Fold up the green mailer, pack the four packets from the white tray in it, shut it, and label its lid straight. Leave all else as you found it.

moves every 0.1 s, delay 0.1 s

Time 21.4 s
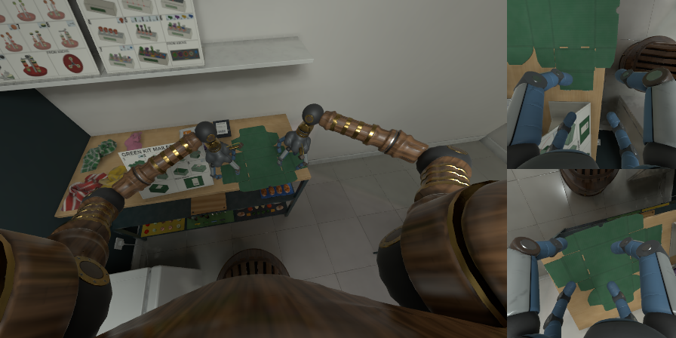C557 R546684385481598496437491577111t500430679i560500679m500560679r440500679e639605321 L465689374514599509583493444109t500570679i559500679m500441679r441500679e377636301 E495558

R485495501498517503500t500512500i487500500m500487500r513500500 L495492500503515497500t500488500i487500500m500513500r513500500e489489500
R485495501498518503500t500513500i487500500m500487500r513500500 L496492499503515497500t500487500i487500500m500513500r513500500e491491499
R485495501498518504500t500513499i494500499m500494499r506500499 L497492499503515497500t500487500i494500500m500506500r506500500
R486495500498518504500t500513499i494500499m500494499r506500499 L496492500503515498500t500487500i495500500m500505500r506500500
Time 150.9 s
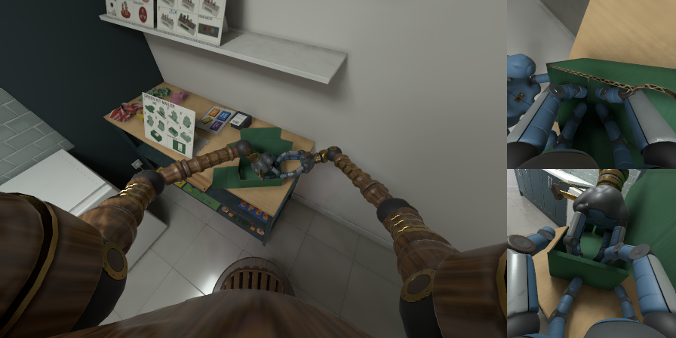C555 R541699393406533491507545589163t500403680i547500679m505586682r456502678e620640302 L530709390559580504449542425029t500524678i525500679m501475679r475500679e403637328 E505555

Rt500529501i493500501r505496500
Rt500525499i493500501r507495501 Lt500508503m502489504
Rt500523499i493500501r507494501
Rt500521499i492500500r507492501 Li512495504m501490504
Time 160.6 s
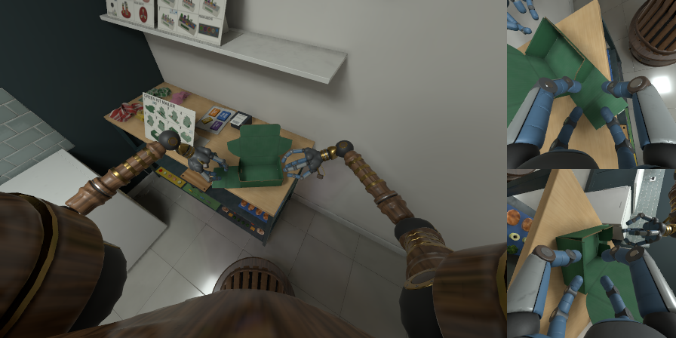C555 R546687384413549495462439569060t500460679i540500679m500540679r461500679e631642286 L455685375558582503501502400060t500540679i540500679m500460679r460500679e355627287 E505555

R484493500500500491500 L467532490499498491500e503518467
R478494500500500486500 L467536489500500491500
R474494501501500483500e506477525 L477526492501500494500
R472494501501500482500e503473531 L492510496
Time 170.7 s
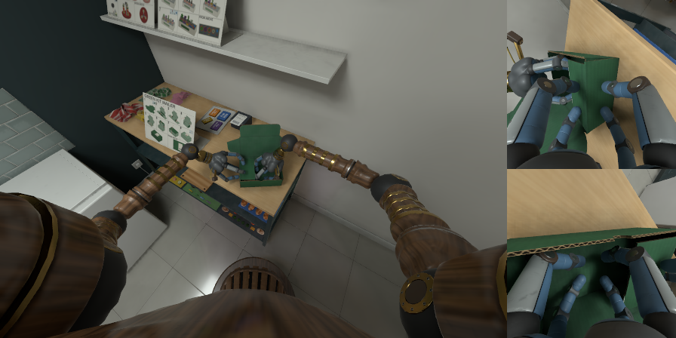C555 R513711389459591498432471568048t500471673i538500678m500538678r470501675e615628319 L480699389579561504461556427061t500540679i542498679m503459679r461501678e377647293 E505555

Li497504500m496502500r498499501
Li496505499m495503499
R499508498t500491505i497500500m500497500r493499504 Li495506499m494504499
R501493498t500497502i487500496m500487496r503499500 Li495507499m493505499r498499502
R503473498500500502500t500506499i475500489m500474489r515499494e510491500 L502505499i494507499m492505499
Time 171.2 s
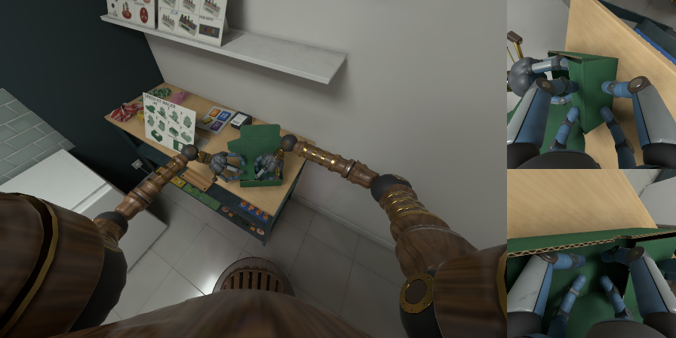C555 R513711389459591498432471568047t500471673i538500678m500538678r470501675e615628319 L480700389580560505462557427064t500540679i543496679m504456680r461501678e378648293 E505555

R506456499500500503500t500519490i466500481m500465481r530500483e515484501 Li493508499m492506499r498498502
R507451498500500504500t500519490i473500484m500473484r527500484e516483500 Li492509498m491506499
R505456497500499507500t500489507i517500511m500516511r485500510e514491496 Lm490507498
R501463496499499511500t500488511i518502514m500517514r483502513e512501490 Li491510498m490507498r497497502
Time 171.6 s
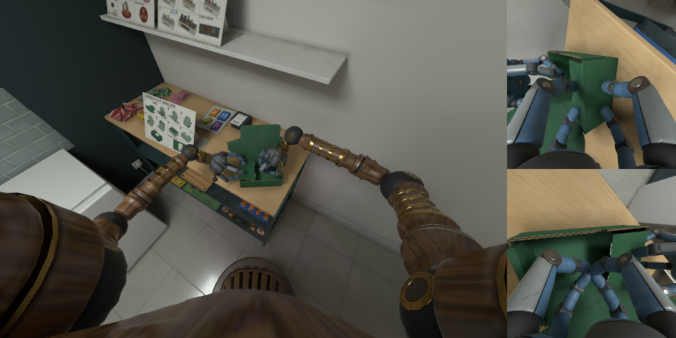C555 R515697388457590498433470568009t500482669i510499665m500510666r489499666e622622318 L481700388580560505462557427063t500540679i543497680m504457680r461501679e378648292 E505555

R492476497499500513500t500489509i514502512m500514511r486502511e504510489 Li491510497m489508497
R482489500499500514500t500500502r498500503e494516492 Li491510497m489508497r497496501
R472502502499499512500t500503499i497500499m500496499r503500499 Li491511497m489508497
R479506502t500514494i482500491m500481491r518500491 Li491511497m489508497
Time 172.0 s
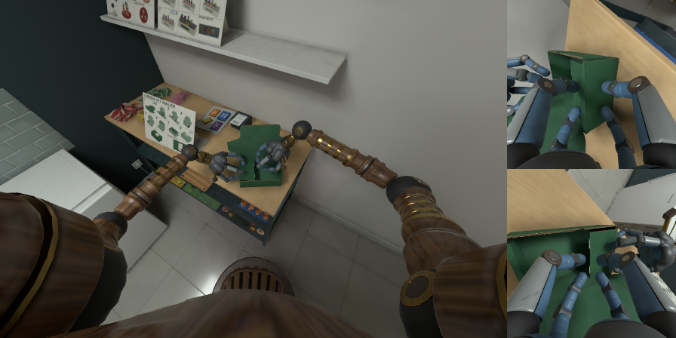C555 R511683388441581497439458568035t500471679i526500679m500525679r474500679e624625314 L480700389580560505462557427062t500540679i542498680m502458680r460502679e377648292 E505555

R492504500500500502500t500503500i499500500m501500500r500500501 Li491511496m489509496r498495501
Rt500503499i494500498m500495498r505500498 Lr498495502
R501499499500500500500t500495503i509500504m500510504r492500504 L501499499500500500500i491510496r498494502
hold
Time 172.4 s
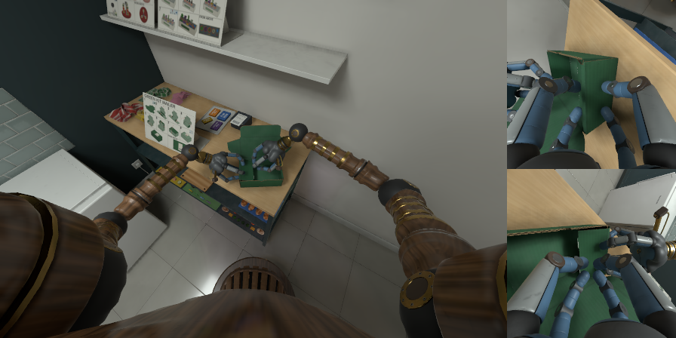C555 R505685388437578496441456568019t500479677i518500676m500517676r481500676e621628314 L481700388580560505462557427060t500540679i540501679m499460679r460501678e378648292 E505555

Rr494500503 Li494506498m494506498
Li495504499
Rm500501501 Lt500498500i496503499m496505499r502494500
Li497503499m497504499
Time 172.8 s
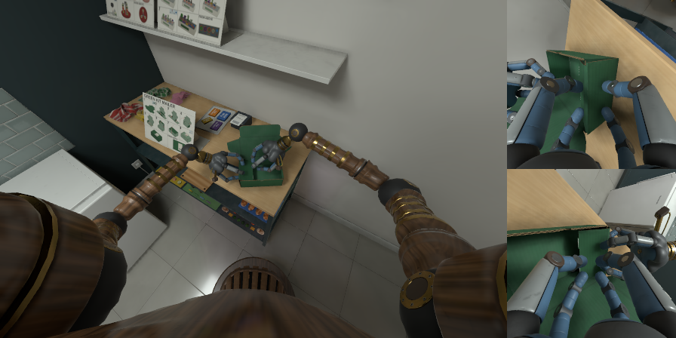C555 R505685388437578496441456568029t500476679i525500678m500524678r476500679e620628314 L481699388580560505462556427059t500541679i537504678m496462678r457501680e377648291 E505555

R499502499 Li497502499m498504499r503494499
R488514500500500503500 Li498502499m498504499
R476528501500500505500 Lt500498499i498502499m499504498r504495498
R478532500501501504500 Li498501499m499505498
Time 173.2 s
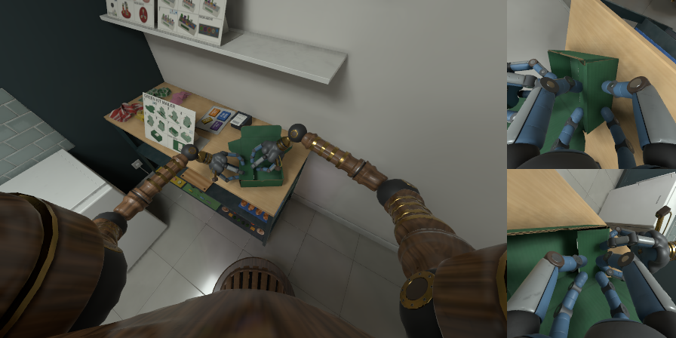C555 R503687388436577496442455568030t500475679i525500678m500525679r475500679e618630314 L481699388580560505462556427060t500540679i537503678m497461679r458499680e377648292 E505555

R489527499e487512498 Li498501499m500505498r504496498
R497522499e491505501 Li498501499r504497498
R498520499500500499500e491504502 Lt500501500i499500499m500504499
R497519498500500497500 L500499498501500498500r504499499
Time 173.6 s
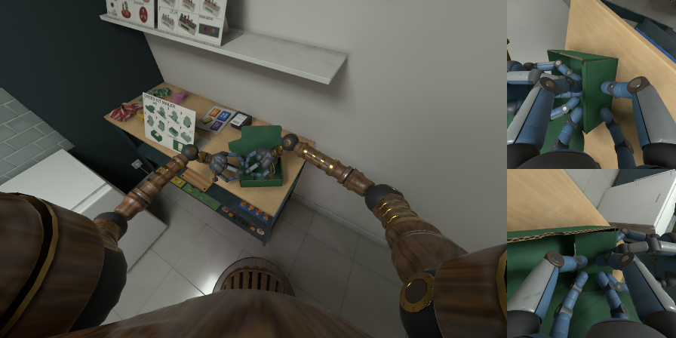C555 R496698388433574496444453568029t500476678i525500678m500525679r476500679e612636313 L481700388580560505462556427058t500539679i538502678m498461679r459498679e378648291 E505555

R496517498501500496500 L499497498501500496500i500499500m501502499
R495513498501500496500 L497494499500500491500i502498501r503500500
R495510499500500495500 L496492499500501486500m501499500r502501500
R496507499500500495500i500500501m500502501 L496492499501500483500i502498501m501496501
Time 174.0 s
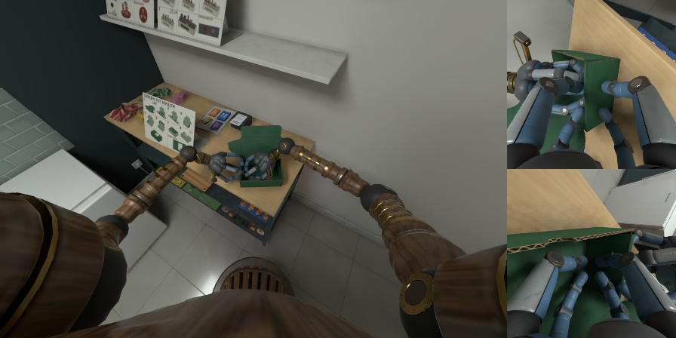C555 R495707388437577497441455567028t500475679i525500678m500523678r475500679e609637314 L480699388584554505466559427056t500540679i538502678m499464678r462497678e379650289 E505555

R497505499501500496500 L496494499502500483500
L498496498501500489500m501497501r500501500e511509496
Ri501500501m500503501 Lr499501500e503501502
R500501499 L502499499500500499500r498501500
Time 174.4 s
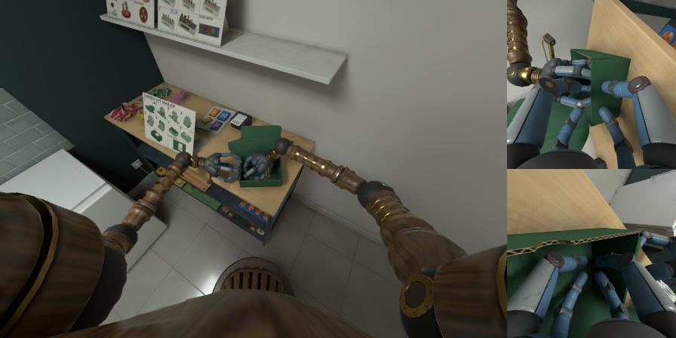C555 R494709388441581497439458567028t500476678i524500679m500523678r475500679e607636316 L478695388594535506480566428060t500540679i539500679m500461678r462499678e385656284 E505555

Ri502500501 L502500499
Rt500498501m500503502
Rm500504502
R497501498i503501501 L502500499
R494502498t500497502 L503501499500500499500
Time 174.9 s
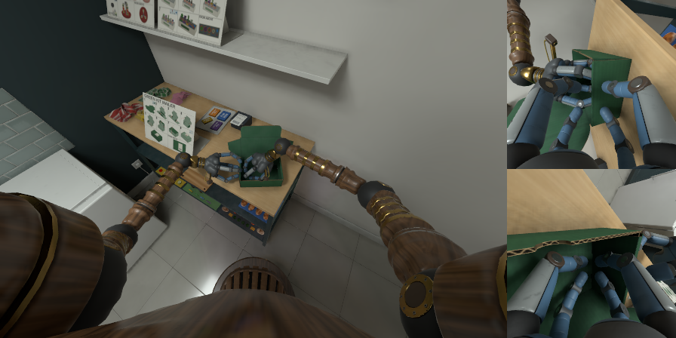C555 R494709389441581497439458567028t500476678i524500679m500524678r475500679e607636317 L478695388594534506481567428060t500540679i539500679m500460679r461499678e385656284 E505555

R491502498m501505502 L504501499t500499501
R490502498i504502501 L505501499500500499500
R489503497i505503502 L506501499r499501501
R489503497i507505503m504509505 L508501499500499498500
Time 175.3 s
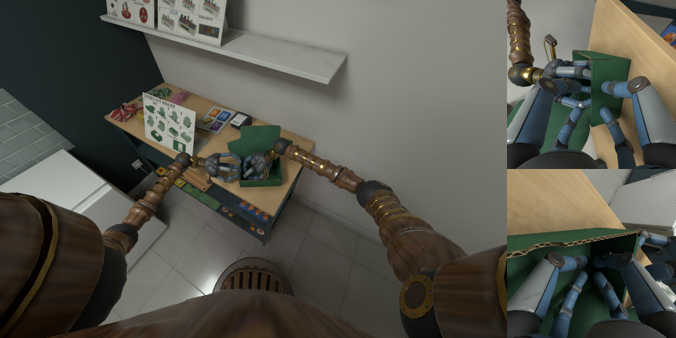C555 R492709389441581497439458567026t500476679i521497677m497521677r475500679e606636317 L478696388594533505481567428059t500539679i539500679m500460679r461499678e385656285 E505555

R489502497i508506504m506511506 L510501499r499502501
R488502497i510507505m507513507 L511501499
R486502496t500499500i511508505m508515507 L512501500501500498500
R486502496i513509506m508517508 L513502499
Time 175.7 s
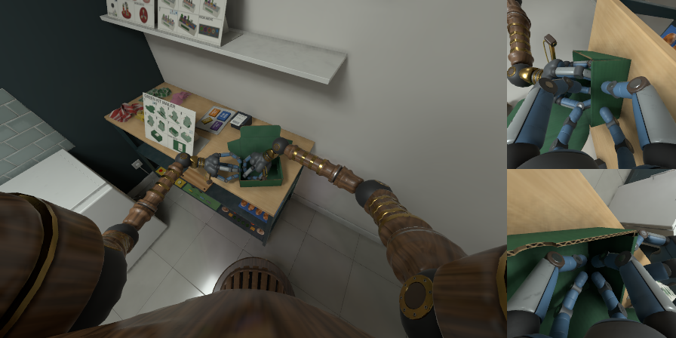C555 R491709389441581497439458567024t500474680i519494676m495518675r475500679e605636318 L478696388594533505481566428059t500539679i539500679m500460679r461499678e385657285 E505555

R487502496t500501499i514510507m509519508 L513502499
Ri514510507m510519508 Lt500500501r498502502
Rt500501500i512511505m510517505
R491501496500500499500t500501500i512511504 Lt500501501
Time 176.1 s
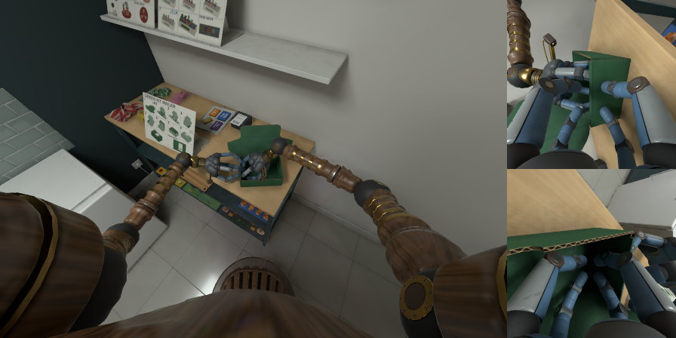C555 R490709389441580497439458567028t500475679i523497679m498522679r475500679e605636318 L479696389594533505481567428059t500539679i539500679m500460679r462500678e386657285 E505555

Ri512512503m510516504 Lr496501502
Rm510516504
Lr496501503
Rt500499500i512511503m511515504 L512504497500500497500t500501500r495501503
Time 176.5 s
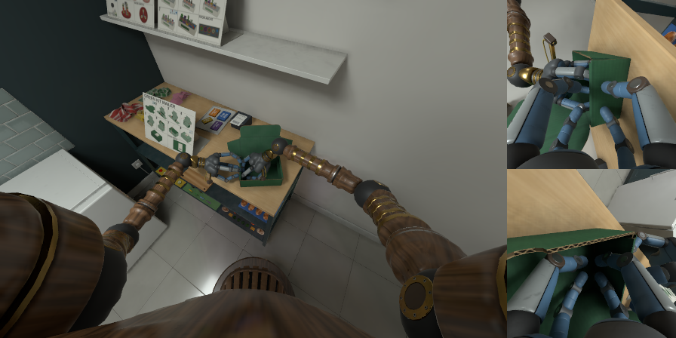C555 R490709389441580497439458568029t500476679i524499679m498524679r475500679e605636318 L478696389594533506481567428059t500539679i539500679m500460679r462500678e386657285 E505555

L511507497
R491501496t500498501i512511503 L510509497
R491501496m511515504 L510510497r493502504
R491502497t500497501 L509511497t500504502r492502504
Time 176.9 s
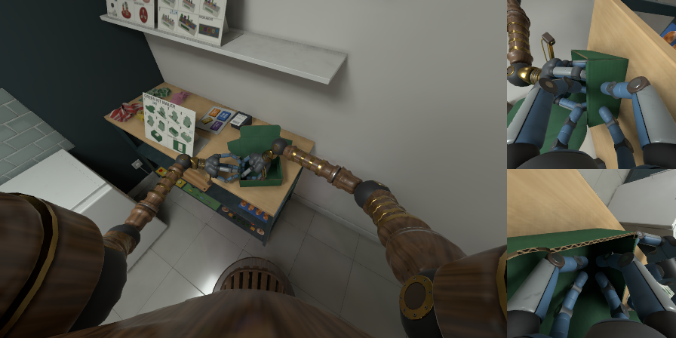C555 R490709389441580498440458568029t500477678i525500679m499526679r475500679e605636317 L478698389595532506482567428057t500537677i539500679m500460679r463499678e387657284 E505555

R492503497e493497507 L508512497
Rt500496502m510513504 L508513497t500505503r490503504
R493503497t500495502i510509503m510513503 L508512497i500501500e506501505
Rt500494503m510512503 L507511497t500505502r491502503
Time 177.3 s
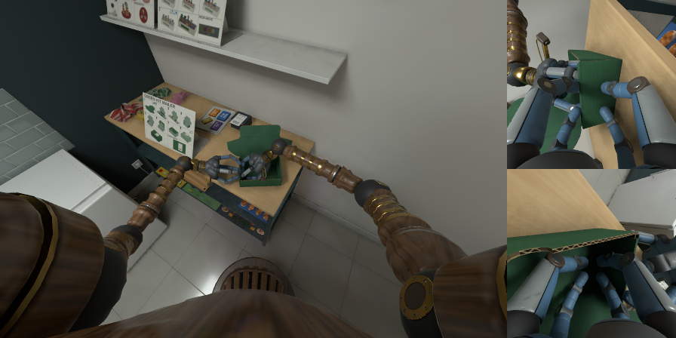C555 R490710389441580498440458568029t500478677i526501679m500526679r476501679e605636318 L477701389595531506483568428060t500538678i542497679m503458679r460501680e388659284 E505555

R493503497i510508503 Lt500506502i497505499m496504499
R494503497t500493504i509508503r498498501 L507508498i495506499r497500501
Rt500492504i509507503m509511503 L507508498i494507499m494507499r499499500
R496503497t500491504m509510503 L506508497i493508499m493508499
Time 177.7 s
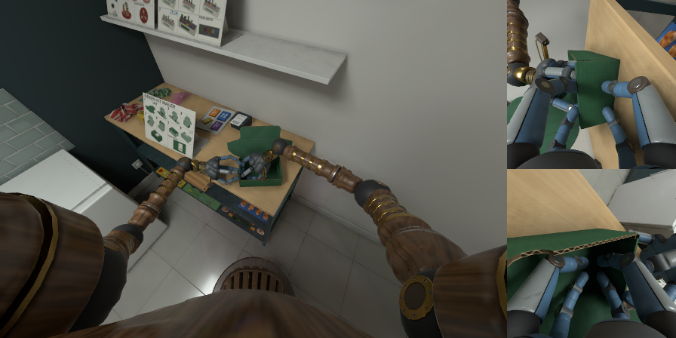C555 R490710389441580498440458568029t500479677i526502679m501527679r476501678e605636318 L477702389595529506484568428065t500540679i544494679m505456679r456502681e389658285 E505555

R499503497t500490504 Li492508498m492509499r501498499
R502504497i508506502m509509503r497497501 L505507497i491509498m491510498
R504504498t500489505i507505502m508508503 L504507497i490510498m490511498r503498499
R505503498t500487505i506503502m507506502 Lt500502500i489511497m490512497r503499498
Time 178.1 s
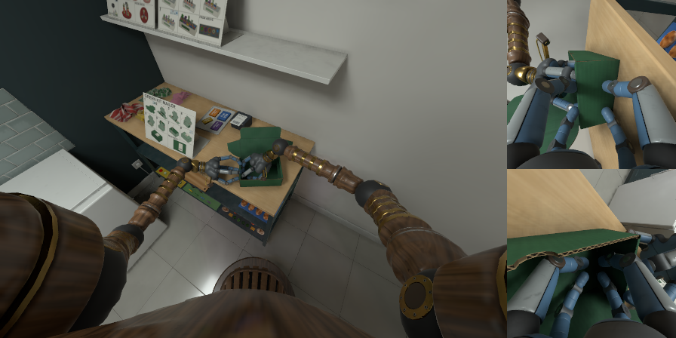C555 R491710389441581497440458568030t500479677i527504680m502528680r477501678e605636318 L478702389596529506484568428066t500541680i544494680m505455680r456501680e389659285 E505555

R506503498t500486506i504502502m505505502r495496502 Lt500501500i488512497m489513497r503500499
R506504498t500486506i502501501m503503501r495496502 Lm488514496
R506504499t500485506i498497499m503501500r495496502 L503507498t500499500i491511497m490511497
R505504499i494494498m502499499r494496502 Lt500495498i491507497m495511496r505500498
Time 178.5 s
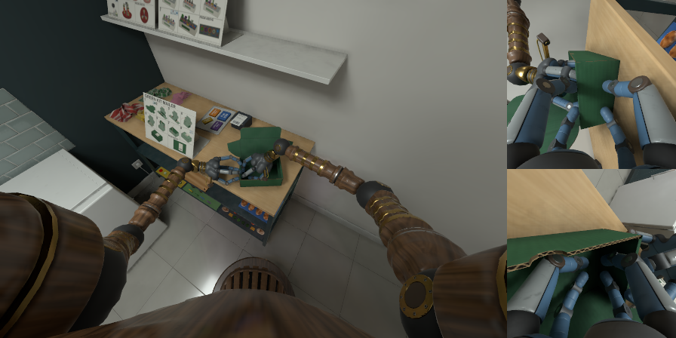C555 R493710389441581497439458567034t500479677i532507681m507532682r477500678e606636317 L478702389596529506484568429067t500542679i543495680m504456680r460500679e389659285 E505555

Rt500484507i494494498m501497499r494497503 Lt500492497i488506495m496514495r509500496
Rm493494498 Li488506496m496513495r508500497
Rt500483507m492494498r494497503 Lt500495498i487506496m496515495r506500498
L502506498t500496499i486506496
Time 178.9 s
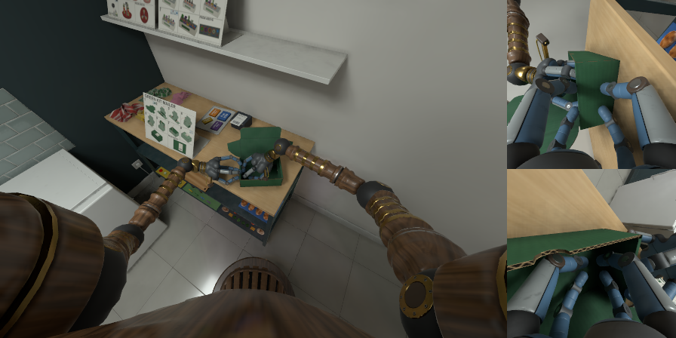C555 R493710389441581497439458567031t500478678i526500679m505528680r476499678e607636317 L478703389596529506484568428061t500536677i543494679m505456679r467500676e390659285 E505555

Rt500482506i499500499m497498499 L502500498i487506496
Rr493498503 L502493498499500503500t500499500i488506496m495514496
R504504499 L502488498500500504500t500501501i491505497m496511497r498500501
R504503498t500482507 L501486498500500503500t500502501i496503499m498505499r496500502
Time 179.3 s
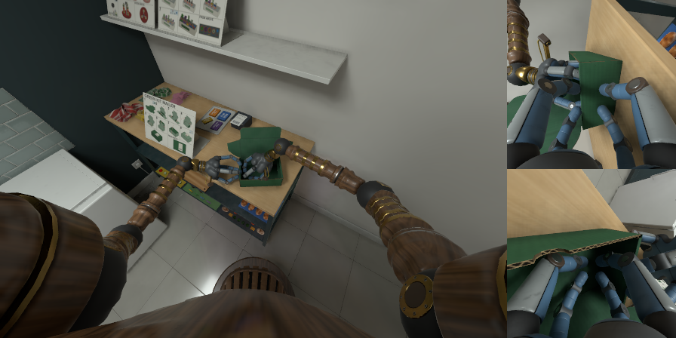C555 R493710389441581497439458568029t500477678i525500679m500525679r476499679e607636317 L478701389595530506483567428054t500534676i538497678m502461678r469500675e389658285 E505555

R503501498 L501487499500500502500t500502501e492494503
R502500498r494499502 L501489499t500505502i506501503m500494503r492500503
R507500498t500486505r496500501 L500493499500500501500m500494502r494500502
R512500498t500488504
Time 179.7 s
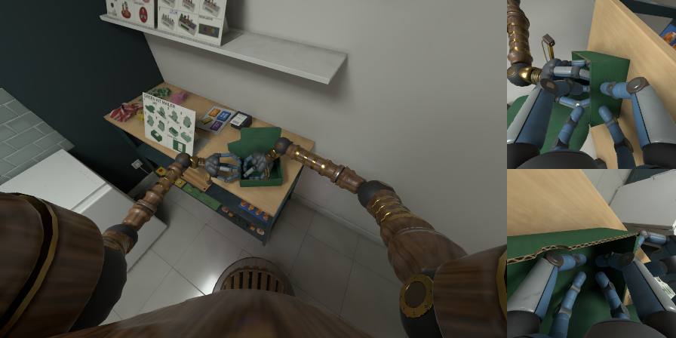C555 R494708389441581497439458567034t500472680i525500678m500525679r472498680e607635317 L478696388594534506481567428052t500537678i535500677m500465678r465500678e385657284 E505555

R511501499t500490503r501501499
Rt500493502r505501498 Li501500500
Rt500495502r505501498 L501500499
Rt500496501r504501499
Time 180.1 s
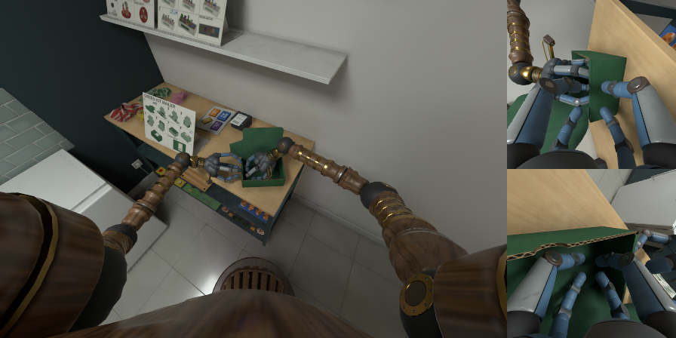C555 R497708389441581497439458568036t500469681i525500678m500525679r472499680e609635316 L478695388594534506480567428060t500539679i539500679m500460679r461500679e385656284 E505555

Rt500497501
Rt500498501
Rt500499501
Rt500500501 L501500498
Rt500501500
Rt500501500
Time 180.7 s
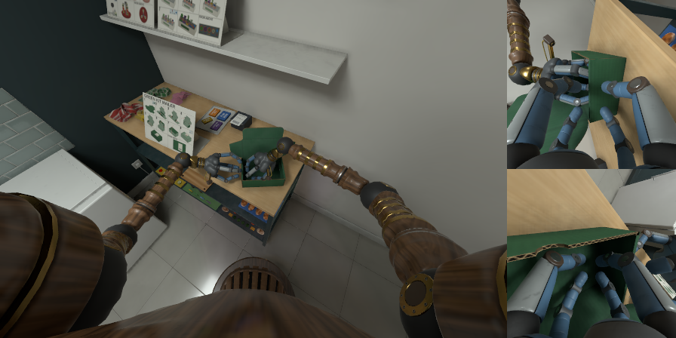C555 R497708389441581497439459568035t500471681i525500678m500525679r475500679e609635316 L478695388594534506480567428060t500540679i539500679m500460679r461500679e385656284 E505555

Rt500501499
Rt500501499
R504497498t500496499i505500500m500505500r495500500 L498496498500500502500
R510491497t500489500i511500501m500510500r489500500e509495499 L494488496500500507500
R516482496t500486500i515500501m500515500r485500500e514492498 L492484493499501512500
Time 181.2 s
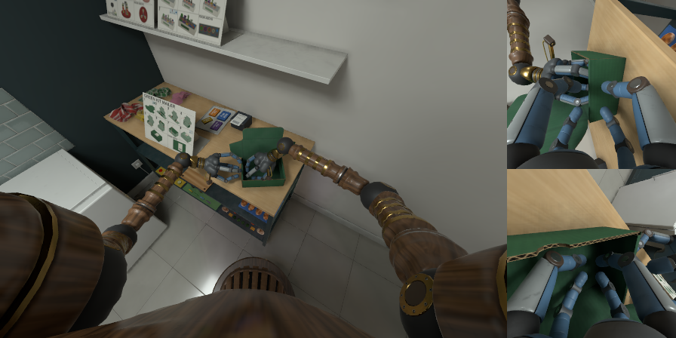C555 R498708388441581497439459568034t500472679i526500678m500526679r474500679e610635315 L478695387594535506480566428060t500540679i539500679m500460679r461500679e384656283 E505555

R519475496t500485500i518500500m500517500r482500500e517491496 L492485488499501515500
R520468495t500487499i516500500m500516500r484500500e519489496 L495489483500501516500
R523462494e522485496 L499492479500502517500
R528460491499500499500t500496500e524483495 L501494476500502518500
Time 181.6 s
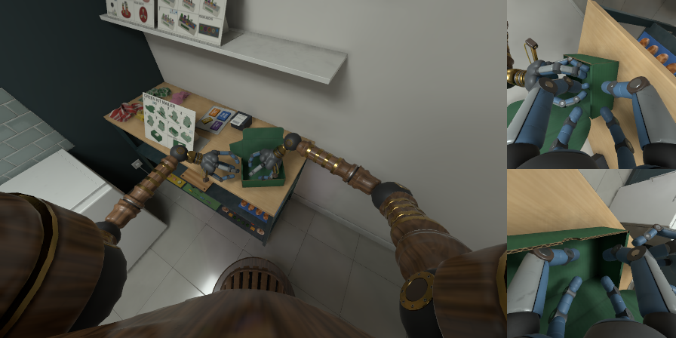C555 R505698387441581498439458567070t500454679i545500679m500544679r456500679e618631313 L474690383584554505466560428060t500540679i540500679m500460679r461500679e373648283 E505555

R534466488499500497500e526482492 L501496474500502519500
R539473483500500495500e528482489 L501496473500502519500
R543479480500499493500e529482486 L502496474499502519500
R545484478500499492500e528483484 L502496474499502519500
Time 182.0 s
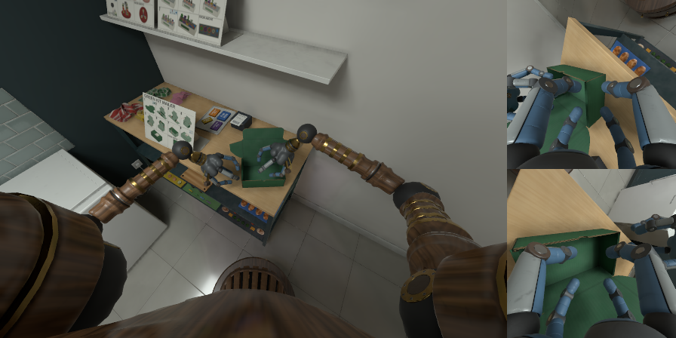C555 R519683382445584498438460568080t500450679i550500679m500550679r450500679e631624308 L473689372566575503449548429060t500540679i540500679m500460679r461500679e364637287 E505555

R543489475499500492500e527483482 L503497473499502519500
R541493472499501491500 L503497473500502519500
R540497469499501491500 L502497474500502519500
R537502465499501490500 L502497474499501519500
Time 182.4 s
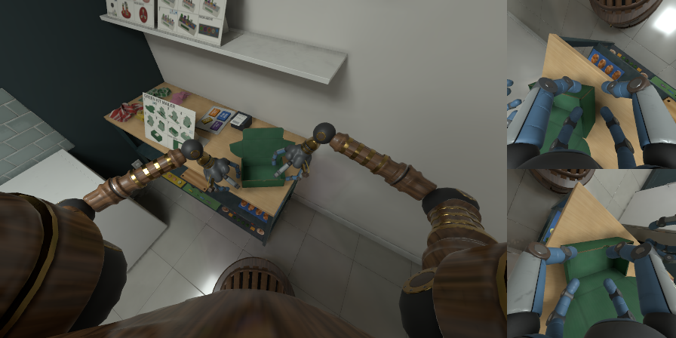C555 R536678374454589499435467568080t500450679i550500679m500550679r450500679e644617299 L473688362545589501437533429060t500540679i540500679m500460679r461500679e361628297 E505555

R535506462499502490500e520488477 L502497474499501519500
R533509460499502490500e519488476 L502497473499502519500
R533511459498502489500e518489475 L502498473499502519500
R532511459498503489500e516490475 L502498478499501516500
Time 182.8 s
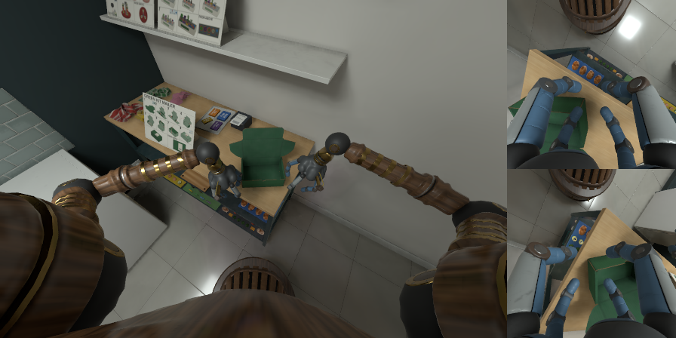C555 R554680356469595501432477570080t500450679i550500679m500550679r450500679e654612286 L473687350515599501429511430060t500540679i540500679m500460679r461500679e365621311 E505555

R532511459499503489500 L500499489500501509500
R531511459499502489500
R530510458499502490500
R531510458499503490500
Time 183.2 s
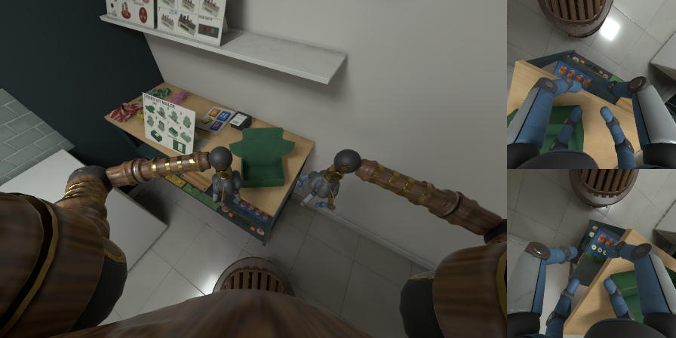C555 R569686339484599501433489573080t500450679i550500679m500550679r450500679e661609272 L472687344500600501427500431060t500540679i540500679m500460679r461500679e371619320 E505555

R531511459499503489500 L500500499
R525509467499502491500
R512504484499501495500
hold
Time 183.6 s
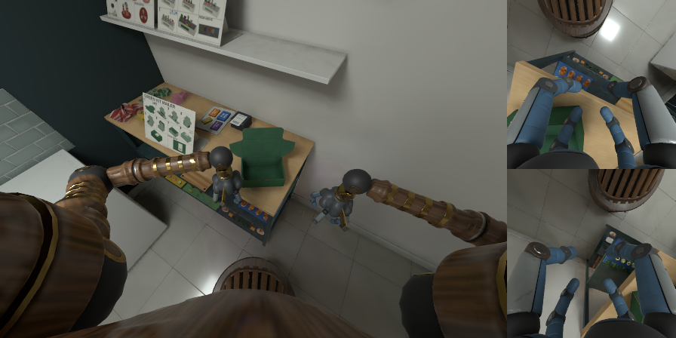C555 R583690322498600501435498576080t500450679i550500679m500550679r450500679e666605259 L473687345500600500427500431060t500540679i540500679m500460679r461500679e371619320 E505555

R499500500
hold
hold
hold
